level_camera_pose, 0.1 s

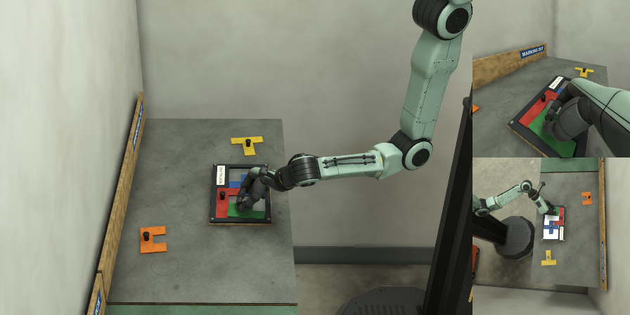R 17 1304 1658, -54 83 -12, -21 1 98, 4, tips 21 41 148, 21 73 149, 8 54 75, -13 51 67. Camera 1344, 0 57 82, 100 0 0
R504826665446583488479501598004t500500500i500500500m500500500r500500500

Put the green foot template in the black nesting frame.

R504826665446583488479500598000t500507498i501492498m500499501r500499501
